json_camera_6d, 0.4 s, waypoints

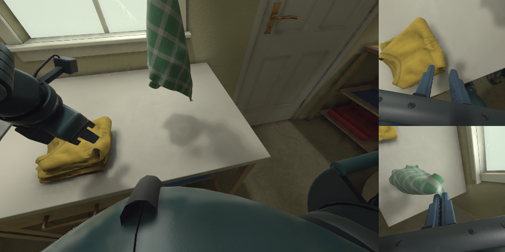R -37 -342 209, -20 24 95, -20 -96 20, 2. L -240 19 337, -7 38 92, 89 45 -12, 28. Base. Head -14 48. Camera 1225, 0 -66 -75
{"right": {"position": [-0.037, -0.342, 0.209], "rotation": [-0.958, 0.151, -0.244, -0.201, -0.960, 0.197], "gripper": 0.002}, "left": {"position": [-0.240, 0.019, 0.337], "rotation": [0.460, -0.808, 0.369, 0.885, 0.451, -0.115], "gripper": 0.028}, "base": [0.000, 0.000, 0.000], "head": [-0.241, 0.846]}

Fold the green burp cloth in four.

{"right": {"position": [-0.037, -0.342, 0.209], "rotation": [-0.958, 0.150, -0.243, -0.200, -0.960, 0.196], "gripper": 0.003}, "left": {"position": [-0.240, 0.020, 0.337], "rotation": [0.460, -0.808, 0.369, 0.885, 0.451, -0.115], "gripper": 0.028}, "base": [0.077, -0.035, 0.003], "head": [-0.240, 0.846]}
